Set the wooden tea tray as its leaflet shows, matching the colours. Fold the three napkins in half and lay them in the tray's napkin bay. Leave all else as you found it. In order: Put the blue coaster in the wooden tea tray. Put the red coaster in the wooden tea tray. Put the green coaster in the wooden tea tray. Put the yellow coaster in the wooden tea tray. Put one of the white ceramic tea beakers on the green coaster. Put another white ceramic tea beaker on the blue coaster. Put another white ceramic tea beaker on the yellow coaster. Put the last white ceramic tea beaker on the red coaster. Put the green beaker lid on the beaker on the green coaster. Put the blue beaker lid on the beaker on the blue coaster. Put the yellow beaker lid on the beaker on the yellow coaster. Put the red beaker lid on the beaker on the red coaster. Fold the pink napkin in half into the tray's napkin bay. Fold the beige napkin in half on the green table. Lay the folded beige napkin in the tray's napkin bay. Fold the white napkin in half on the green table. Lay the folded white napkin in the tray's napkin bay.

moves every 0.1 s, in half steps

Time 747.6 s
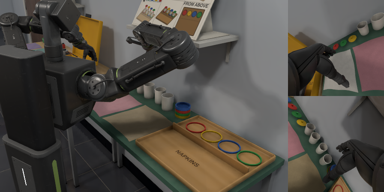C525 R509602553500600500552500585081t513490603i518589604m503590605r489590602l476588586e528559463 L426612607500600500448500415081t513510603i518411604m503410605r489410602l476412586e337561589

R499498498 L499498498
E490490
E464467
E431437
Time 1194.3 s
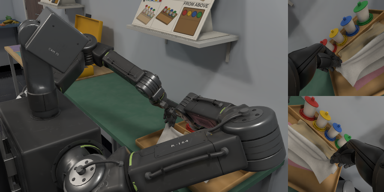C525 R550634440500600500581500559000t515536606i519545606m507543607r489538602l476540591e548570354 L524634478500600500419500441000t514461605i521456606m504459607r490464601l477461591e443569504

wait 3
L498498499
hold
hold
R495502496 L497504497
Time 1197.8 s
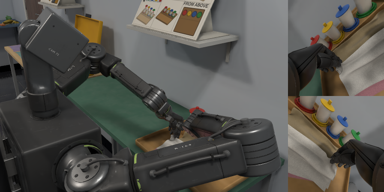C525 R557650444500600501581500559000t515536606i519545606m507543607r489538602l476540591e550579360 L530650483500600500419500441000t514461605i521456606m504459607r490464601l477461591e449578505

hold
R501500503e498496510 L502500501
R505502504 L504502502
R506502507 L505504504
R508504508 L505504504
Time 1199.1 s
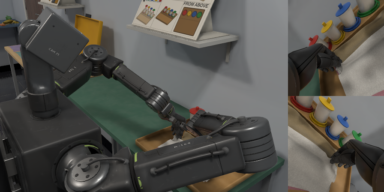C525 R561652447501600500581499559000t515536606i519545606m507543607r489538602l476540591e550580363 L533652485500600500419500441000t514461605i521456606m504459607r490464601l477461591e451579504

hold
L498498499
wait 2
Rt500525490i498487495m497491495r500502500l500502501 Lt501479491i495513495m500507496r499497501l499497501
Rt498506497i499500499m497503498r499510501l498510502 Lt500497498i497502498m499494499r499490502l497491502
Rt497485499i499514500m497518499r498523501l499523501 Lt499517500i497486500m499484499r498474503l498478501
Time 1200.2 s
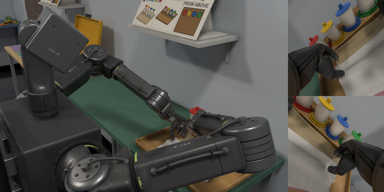C525 R561652448501600500581499559039t513514604i518566605m503565605r489565602l477566592e550580363 L533652485500600500419500441040t513487604i518434605m503436605r490437603l476435592e451579504

Rm500501500 Li499500500m500498500
Lt500499500r500498500
hold
Rt500501500
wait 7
R498490499 L498490499
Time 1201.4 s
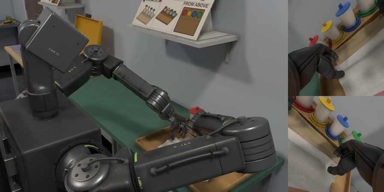C525 R561652448501600500581499559039t513513604i518565605m503565605r490566602l477567592e550580363 L533652485500600500419500441039t513487604i517435605m503435605r490434602l477433592e451579504

R498482499 L498480499
R500472500499500502500 L500472500
R500468500 L500468500
R500466500 L497466501
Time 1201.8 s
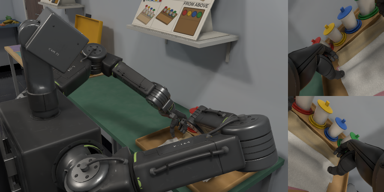C525 R561648448500600500581500559039t513513604i518565605m503565605r490566602l477567592e550578362 L533648485500600500419500441039t513487604i517435605m503435605r490434602l477433592e450578504

R500468496 L495466502498500499500
R501470492 L491468505498502499500e486482503
R502470486500496500500 L485470509500504500500
R506470472500492500500 L472472518500508500500
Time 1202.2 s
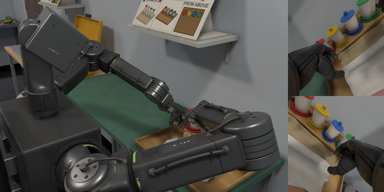C525 R561643446500600500580500559039t513513604i518565605m503565605r490566602l477567592e549576361 L532643486500600500418500442039t513487604i517435605m503435605r490434602l477433592e448575505

R510472458500486500500e499488447 L460472526500514500500
R514472443500482500500e498490429 L445472535500518500500
R517470431500480500500e496494415 L438470541500520500500
R519470423500478500500e493500407 L432470545500522500500
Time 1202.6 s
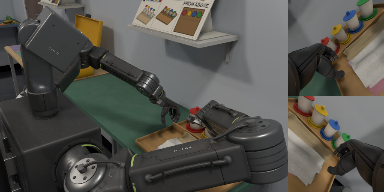C525 R564639437500600500574500567039t513513604i518565605m503565605r490566602l477567592e549574350 L524638492501600500413500451039t513487604i517435605m503435605r490434602l477433592e437574509

R519470421500478500500e489504406 L430470546500522500500
R519470421500476500500e485508406 L430472546500524500500
R519470421499476502500e481510409 L430470546500522500500
R519470421499476502500 L430472546499522502500
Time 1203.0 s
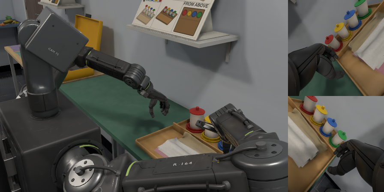C525 R567634425500600500565500576039t513513604i518565605m503565605r490566602l477567592e547575334 L513634499501600500408501462039t513487604i517435605m503435605r490434602l477433592e421574512

R519470421500478500500 L430470546499522502500
R519470421500478500500 L430470546499524502500
R519470421500478500500 L430470546500524500500
R519470421500476500500 L430470546500524500500
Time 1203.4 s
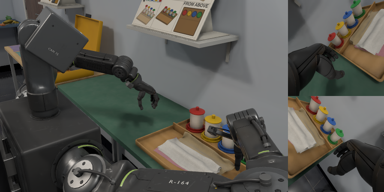C525 R570629412500600500555500583039t513513604i518565605m503565605r490566602l477567592e543579321 L502629507500600499403500474039t513487604i517435605m503435605r490434602l477433592e406578513

R519472421498476499500 L430472546500522500500
R520472426498478499500 L435474544500520500500
R516476433500480500500 L441476540500520500500
R513480445499484502500 L451480531500516500500
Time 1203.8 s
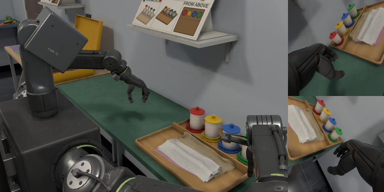C525 R573625402500600500546500589039t513513604i518565605m503565605r490566602l477567592e538584311 L493625513501600499401501484039t513487604i517435605m503435605r490434602l477433592e394583512

R509484460500488500500 L464484523500512500500
R506490476 L477490514
R503494488
hold
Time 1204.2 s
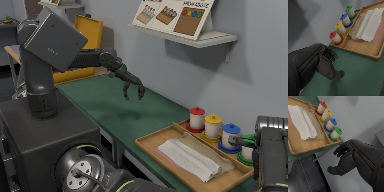C525 R575624397500600500541500591039t513513604i518565605m503565605r490566602l477567592e536586307 L488624516501600499401501489039t513487604i517435605m503435605r490434602l477433592e390585511

hold
hold
R495502507500502500500t500502500i500497500m500498500r500497500l500497500 L507500494502498501500t500497500i500502500m500503500r500503500l500503500e513486501
R493506516500504500500t500504500i500498500m500499500 L516504488502496501500t500496500m500501500
R488510532500510500500t501511499i500494500m500497500l500498500e512478523 L530510476500492500500t500489499i500505500m500503500
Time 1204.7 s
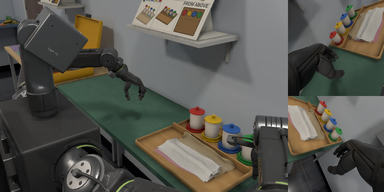C525 R574624399500600500542500591035t513516604i518563605m503564605r490564602l477565592e536585308 L490624515500600500401500488035t513484604i517436605m503436605r490437602l476435592e391584511

R484514547500514500500t500502500i500499500m500499500 L542516468500488500500t500499500i501500500m500501500
R480518561500516500500t500509499i500494499m500497500 L553518460501484498500t500492499i500504500m500504500
R476522570503518499500t499496501i500501500m500499500 L561522455501480498500t500504501i500499500m500501500
R476524575503520499500 L565524452501480498500m500499500
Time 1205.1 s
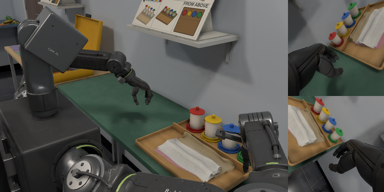C525 R572627407500600500549500587026t513522604i518559605m503562605r490563602l477565592e540581314 L497627510500600500402500481027t513479604i517439605m503439605r490437602l476436592e399580513

R475524576503522499500 L568524449501480498500i500499500m500498500e586466503
R475524576503522499500t500497500 L568524449501480498500m500499500
R473524578503522499500 L568522449501478498500
R473524578503520497500 L568522449502478496500
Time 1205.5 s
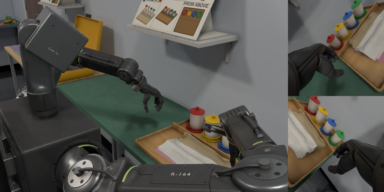C525 R568631421500600501561499580033t512516605i518562605m503562605r490563602l477565592e544577326 L510631501500600500405500468033t513483605i517438605m503437605r490437602l476436592e413575513

R474524578503520497500 L568522449502480496500
R474524578503520499500e520484594 L568524449502480496500
R474524578503522499500e517486597 L566524448501480498500
R474524574503520499500e511488594 L566524450501480498500
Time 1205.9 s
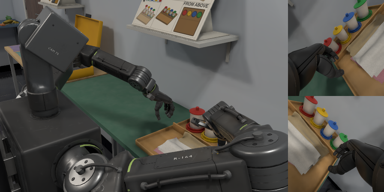C525 R564636433501600501569498572033t512516604i518562605m503562605r490563602l477565592e548574340 L521635494501600501410501457033t513483605i517438605m503437605r490437602l476436592e428573511

R477524568503520499500e509498589 L562524453501480498500e593496473
R482526556501516498500 L553524460502482496500e579500474
R485526544501514498500 L542526468502486496500
R490528533501512498500 L529530478501488498500
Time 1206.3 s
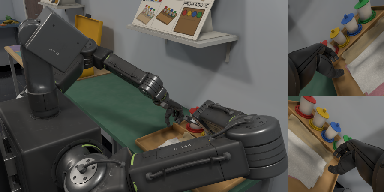C525 R562639442502600501575498566033t512516604i518562605m503562605r490563602l477565592e549574353 L529639488502600502414502450033t513483605i517438605m503437605r490437602l476436592e442573507

R491530525503510499500 L524532484501490498500
R493534521503510499500 L518536488500490500500
R495536517500510500500 L515536491500490500500
R496536514500508500500 L512536492500490500500
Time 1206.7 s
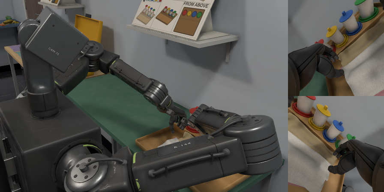C525 R561645446502600502579497561033t512516604i518562605m503562605r490563602l477565592e550577358 L533645486502600502417502445033t513483605i517438605m503437605r490437602l476436592e448576505

R497534512500508500500 L510536493501492498500
R497528507 L507530494
R498522504 L505524498
R497516501 L503520497
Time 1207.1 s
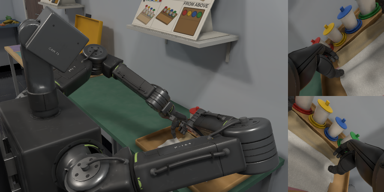C525 R561650447502600502581497559033t512516604i518562605m503562605r490563602l477565592e550579362 L534650485502600502419503442033t513483605i517438605m503437605r490437602l476436592e451579504

R497516501 L501518498
R497516501e500504509 L499516497e509506495
R498516499 L498516499
R498514499 L498516499
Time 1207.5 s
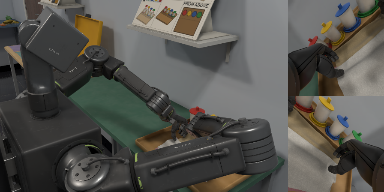C525 R561653448502600502581497559033t512516604i518562605m503562605r490563602l477565592e550580363 L535653485502600502419503442033t513483605i517438605m503437605r490437602l476436592e452580504

R498514499 L498516499
R498516499 L498516499
R498516499 L498516499
hold
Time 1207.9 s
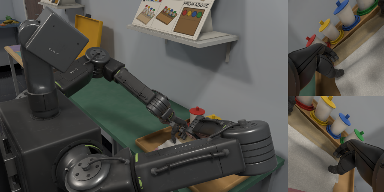C525 R561655448502600502581497559033t512516604i518562605m503562605r490563602l477565592e550582363 L535656485502600502419503442033t513483605i517438605m503437605r490437602l476436592e453582504

hold
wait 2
Rt500503500i500497500m500498500r500497500l500497500 Lt500496500i500502500m500503500r500503500l500503500
Rt500505500i500495500m500496500r500495500l500495500 L498500499t500494500i500504500m500505500r500505500l500506500
R498500499t500505500i500495500m500496500r500495500l500495500 Li500504500m500505500r500505500
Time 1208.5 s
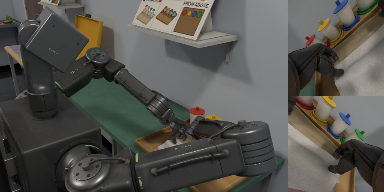C525 R561656448502600502581497559029t512518604i518559605m503560605r490561602l477562592e550582363 L535656485502600502419503442028t513481605i517440605m503440605r490440602l476438592e453582504

Rt500505500i500495500m500496500r500494500l500495500 L496500498t500495500i500504500m500505500r500505500l501505500
R497500497t500504500i500495500m500496500r500494500l500495500 Lt500495500i500504500m500505500r500505500l501505500
R497500497501500498500t500504500i500495500m500496500r500494500l500495500 L496500498t500495500i500504500m500505500r500505500l500505500
Rt500504500i500495500m500496500r500494500l500495500 Lt500495500i500504500m500505500r500505500l500505500
